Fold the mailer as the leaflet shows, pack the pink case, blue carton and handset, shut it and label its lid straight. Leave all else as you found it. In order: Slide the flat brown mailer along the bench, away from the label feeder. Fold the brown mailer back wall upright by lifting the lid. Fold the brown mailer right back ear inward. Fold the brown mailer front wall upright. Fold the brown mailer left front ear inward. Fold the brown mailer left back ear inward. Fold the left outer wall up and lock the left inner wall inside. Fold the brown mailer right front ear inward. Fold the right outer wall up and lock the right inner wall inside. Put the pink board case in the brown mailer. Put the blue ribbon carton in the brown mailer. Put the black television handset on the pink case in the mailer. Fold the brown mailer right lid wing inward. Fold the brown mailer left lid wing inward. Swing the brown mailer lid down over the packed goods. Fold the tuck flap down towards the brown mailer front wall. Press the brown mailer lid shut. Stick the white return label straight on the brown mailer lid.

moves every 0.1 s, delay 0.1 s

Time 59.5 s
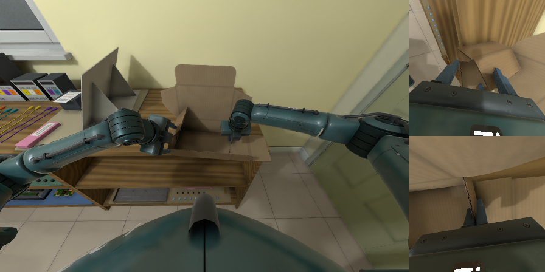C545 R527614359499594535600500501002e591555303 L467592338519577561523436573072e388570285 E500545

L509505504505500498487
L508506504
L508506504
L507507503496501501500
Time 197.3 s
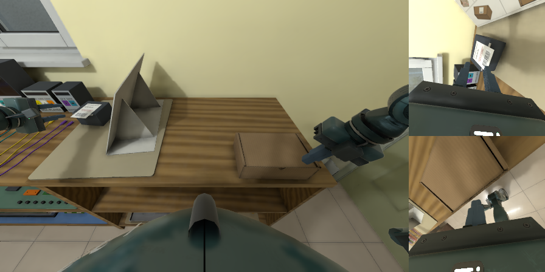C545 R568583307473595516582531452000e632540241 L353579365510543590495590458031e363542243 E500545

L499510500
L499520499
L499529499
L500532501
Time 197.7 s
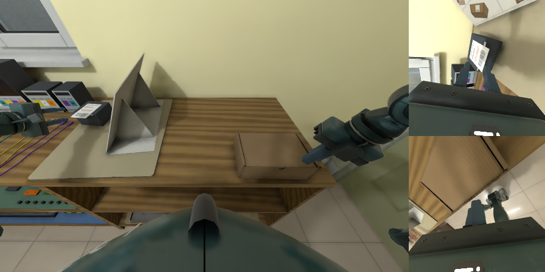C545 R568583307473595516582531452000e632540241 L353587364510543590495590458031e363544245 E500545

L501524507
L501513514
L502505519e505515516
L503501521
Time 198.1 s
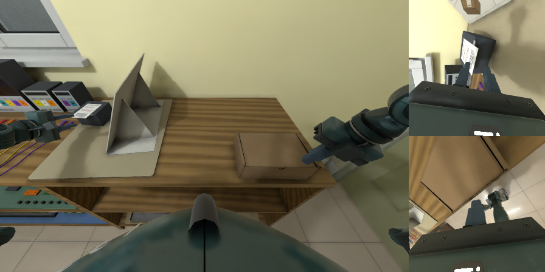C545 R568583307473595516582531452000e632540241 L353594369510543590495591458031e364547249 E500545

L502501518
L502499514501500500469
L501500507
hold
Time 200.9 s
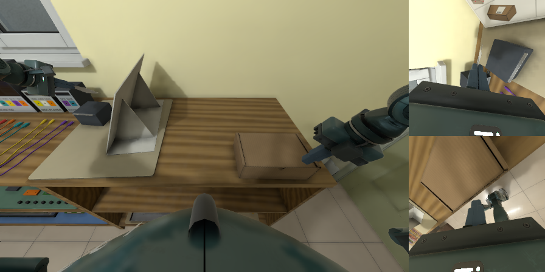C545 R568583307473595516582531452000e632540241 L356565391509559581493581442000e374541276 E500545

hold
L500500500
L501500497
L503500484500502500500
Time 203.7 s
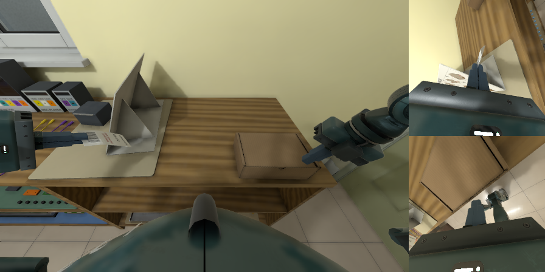C545 R568583307473595516582531452000e632540242 L429563313563551559463586465000e366537212 E500545

L557500522501507499500
L549499519501506499500
L536499514501504500500
L520499508500502500500
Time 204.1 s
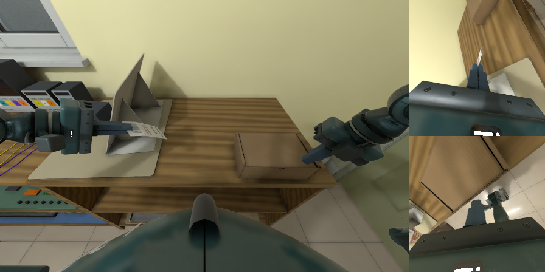C545 R568583307473595516582531452000e632540241 L450563321568550553460587469000e362539236 E500545

L506500503500501500500
hold
hold
hold
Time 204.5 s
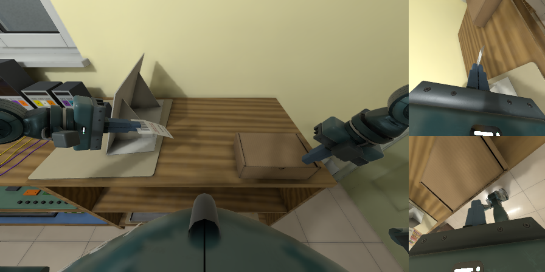C545 R568583307473595516582531452000e632540242 L452563322569550552460587470000e362539239 E500545

hold
B499499500
B498495500
B496490500
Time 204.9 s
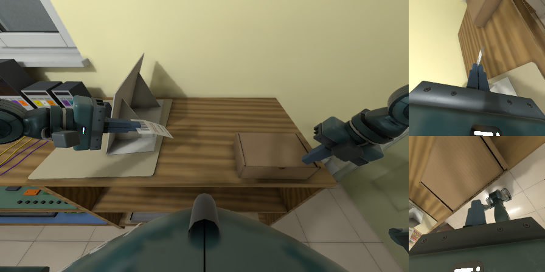C545 R569583307473595516582531452000e632540241 L452563322569550552460587470000e363539239 E500545

B493486500
B491481500
B489477500
B488473500
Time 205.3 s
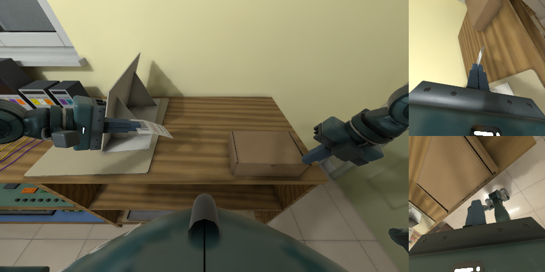C545 R569583307473595516582531452000e632540241 L452563322569550552460587470000e362539239 E500545

B487470500
B485468500
B484466500
B483464500
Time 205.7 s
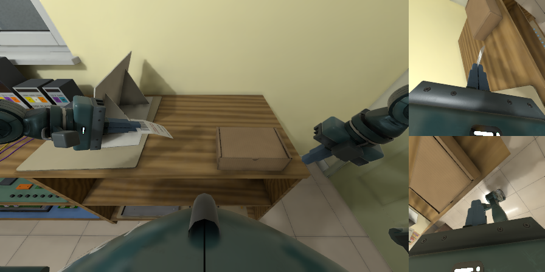C545 R568583307473595516582531452000e630540242 L452563322569550552460587470000e360539239 E500545

B483464500
B484464500
B484465500
B484466500
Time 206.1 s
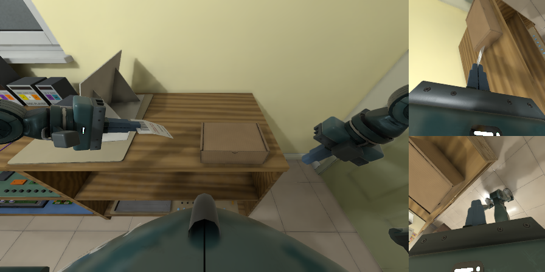C545 R568583307473595516582531452000e632540241 L452563322569550552460587470000e362539239 E500545

B485468500
B487471500
B488474500
B490478500
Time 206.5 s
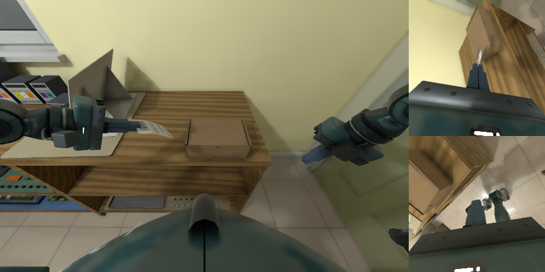C545 R568583307473595516582531452000e632540241 L452563322569550553460587470000e362539238 E500545

B492482500
B494487500
B496492500
B498496500
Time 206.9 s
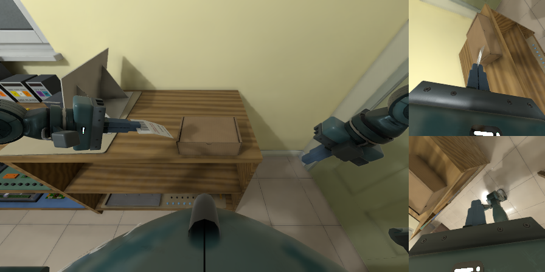C545 R568583307473595516582531452000e631540242 L452563322569550553460587470000e362539239 E500545

hold
hold
R492499511499497498533 L511503509500494500500
R484498523499494497500 L523504518501488500500
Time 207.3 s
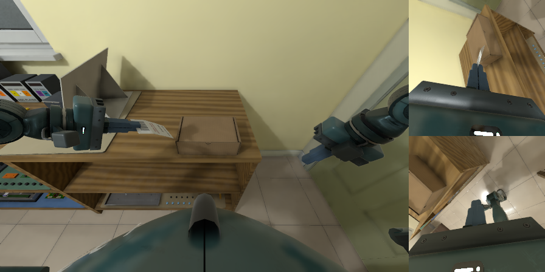C545 R567582309474595515584530454001e631543246 L453563323567550555461587468000e363540242 E500545

R481499529499494497500 L529505522501486499500
R480498528499494496500 L528504522502486498500
R479497529499493495500 L529503522502485498500
R476497535498491495500 L535505525502482499500
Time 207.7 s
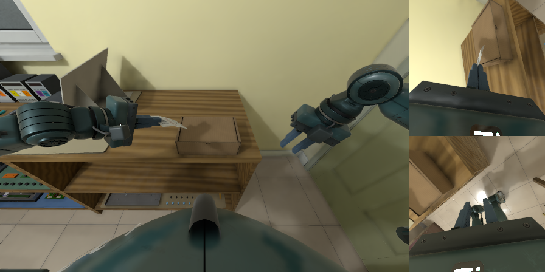C545 R560581320478597512589525461032e626552263 L464565331557548567468588464000e366544258 E500545

R472498541498490494500 L541507528503478499500
R470497544499490494500e460497553 L545509526503477498500
R469496544499490494500e462483546 L546511523502476498500
R470496543499489493500e460476541 L547513520502476499500e584519554
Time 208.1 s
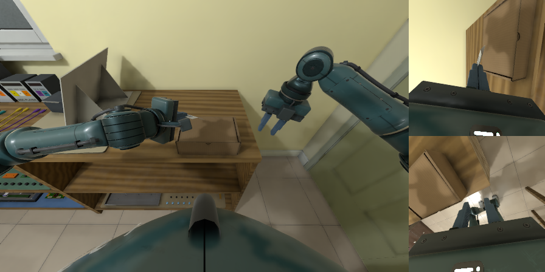C545 R547580337485599506595516474033e610555287 L483569343534545583483589458000e386555289 E500545

R470496544499489493500e456478537 L547514517502477500500
R470496545499489494500e451482533 L540512513502480500500
R471497544499490494500 L531510509501485500500
R475497538499491495500 L517506506501492500500
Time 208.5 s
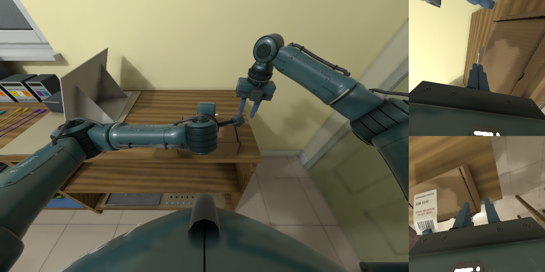C545 R534578357495600501599505490033e590546304 L502574350506543590498590457000e422562307 E500545

R480497529500493496500 L506502502
R489499517501496498500
hold
hold
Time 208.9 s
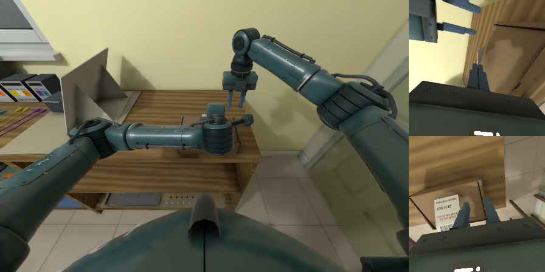C545 R527577367501600500600499499033e572541311 L505575351502542591500591458000e430563309 E500545

hold
L501506499499500500500
L504513498498499500500
R498501500 L505518497
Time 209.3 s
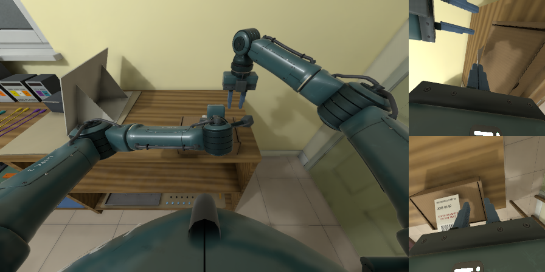C545 R527577367500600500600500499033e573541311 L505577351501543590500590457000e430563309 E500545

R493504500 L503521495500500500500
R473514500 L501521494503500500500
R456524500 L500518494505500500500
R455525500 L500516494504501500500
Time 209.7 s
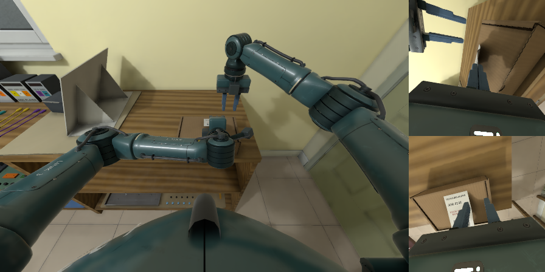C545 R516583367500600500600500499033e564544312 L506587348501540592500592460000e432569307 E500545

R466521500 L500512495503501500500
R481518500
R494518500
R500518500 L500500500
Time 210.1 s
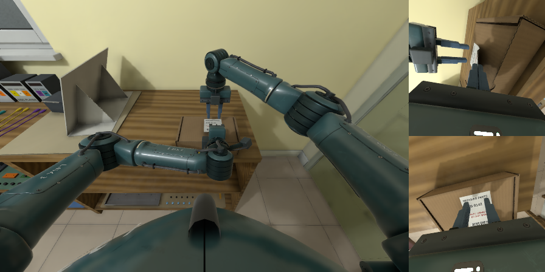C545 R506592367500600500600500499033e556547313 L506590347502538593500593462000e431571306 E500545

R501517500
R500513500e501503500
R500510500
R500511500
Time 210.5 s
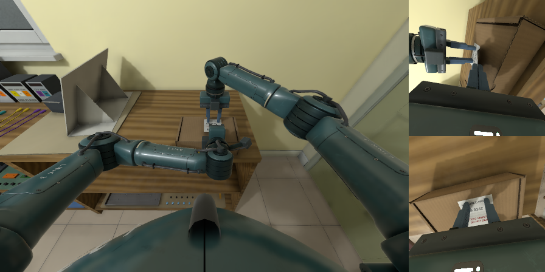C545 R506595368500600501600500499033e557549313 L506590347502537593500593463000e431571306 E500545

hold
L500500500
hold
hold
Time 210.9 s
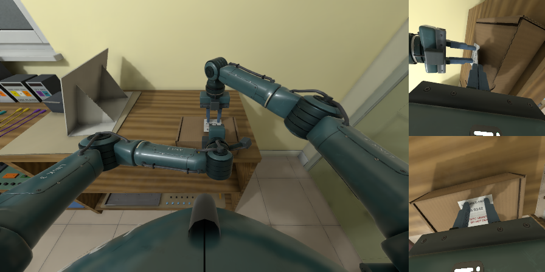C545 R506595368500600501600500499033e557549313 L506590347502537593500593463000e431571306 E500545

R500509500 L500499500500499500516
R500507500
L500498500
L500497498
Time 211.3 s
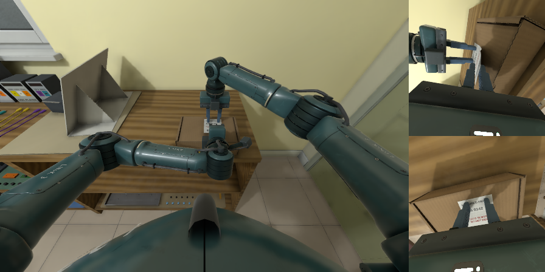C545 R506595368500600501600500499033e557549313 L506590347501537593500593463016e432571306 E500545

L500494491
L500491482
L498489478500501500500e501496502
L494488479500503500539
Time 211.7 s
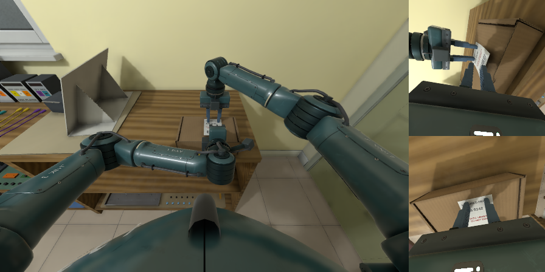C545 R506595368500600501600500499033e557549313 L506587342501537593500593463016e432571306 E500545

L481487489499509500500
L467487500499515500500
L458486508500519500500
L455485511500521501500
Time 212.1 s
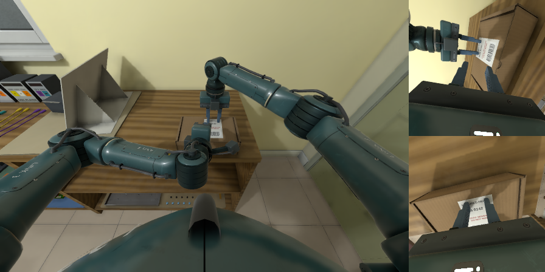C545 R506595368500600501600500499033e557549313 L496581338517538591494593463045e418567305 E500545

L454485512500522501500e413464451
L454485512499522500500e423461440
L459487510499519500500
L467489508500515499500
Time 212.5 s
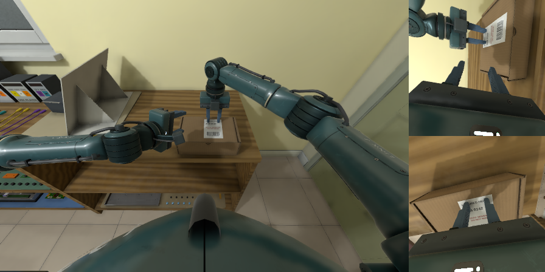C545 R506595368500600501600500499033e557549313 L474573343547538580480592468055e376549279 E500545

L480493506500509499500
L492498503
L499501501500501500500
hold
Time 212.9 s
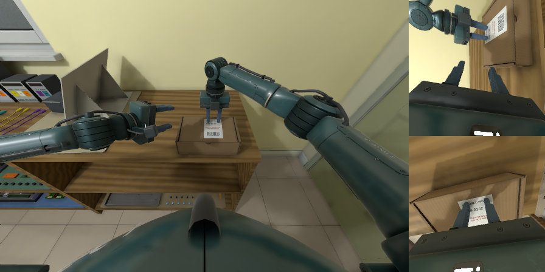C545 R506595368500600501600500499033e557549313 L469571344554537575478593470055e371546271 E500545

hold
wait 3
L500501502
hold
hold
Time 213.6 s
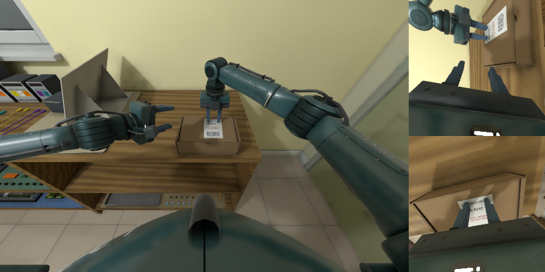C545 R506595368500600501600500499033e557549313 L469571344554537576478593470055e371546271 E500545

R500500500
R500493497
R500490487
R500492477
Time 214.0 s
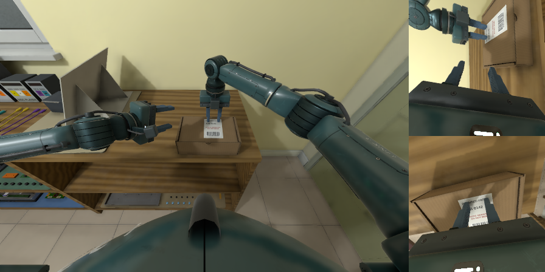C545 R506593366500600500600500499033e558548312 L469571344554537575478593470055e371546271 E500545

R500500476
R500506481
R500511489
R500514496
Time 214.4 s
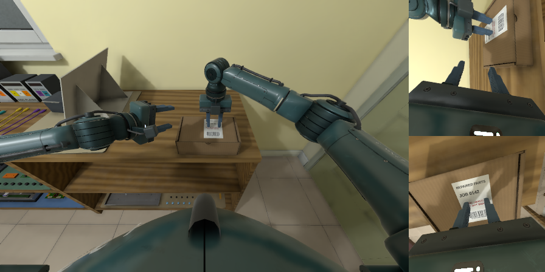C545 R506594357500600501600500499033e565551312 L469571344554537575478593470055e371546271 E500545

R500510500
R500508500
R500507500
R500505500
R500496497
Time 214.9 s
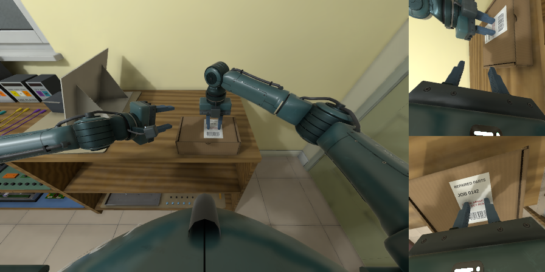C545 R506596357500600501600500499033e565552312 L469571344554537576478593470055e371546271 E500545

R500488492
R499488482
R499496473e515500497
R500506479
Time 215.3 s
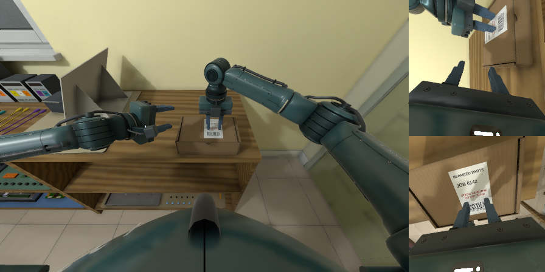C545 R506592351500600501600500499033e567552311 L469571344554537575478593470055e371546271 E500545

R500511490
R500513497
R500512499
hold
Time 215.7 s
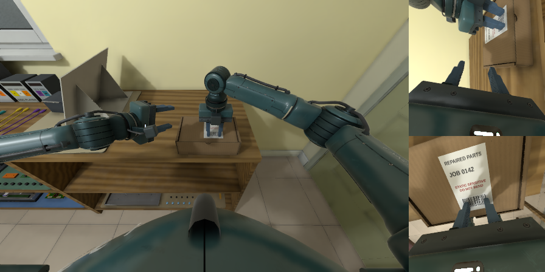C545 R506596347500600501600500499033e571554310 L469571344554537575478593470055e371546271 E500545

R500508500
hold
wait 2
R500493500
R503477500499500500533
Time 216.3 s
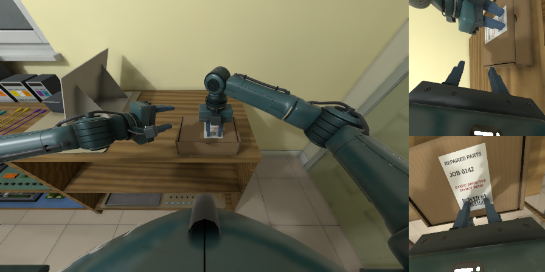C545 R506596347500600501600500499033e571553310 L469571344554537575478593470055e371546271 E500545

R517465499e515474500
R533464497e531465495
R545468497e540469489
R550473497e541477484
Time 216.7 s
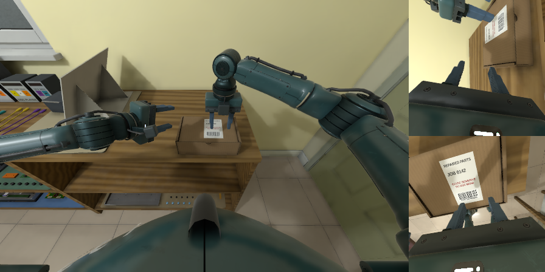C545 R514583346500600501600500499056e578544309 L469571344554537575478593470055e371546271 E500545

R544478497e534480484
R534484497e524485487
R518492499
R506497500
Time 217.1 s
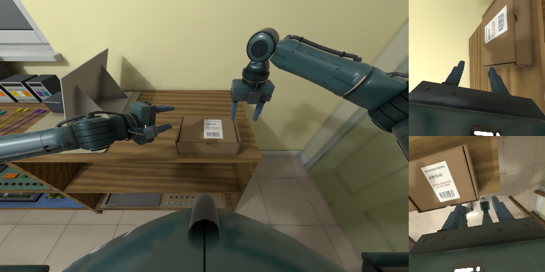C545 R534573344500600501600500499066e594535302 L469571344554537575478593470055e371546271 E500545

hold
hold
hold
hold
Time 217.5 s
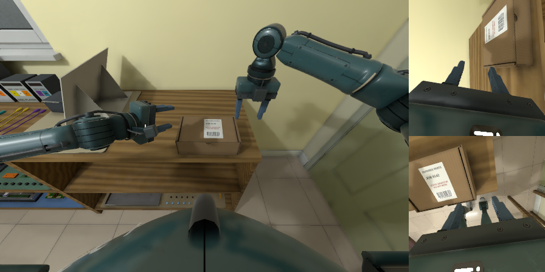C545 R534573344500600500600500499066e594535302 L469571344554537575478593470055e371546271 E500545

hold
hold
hold
hold
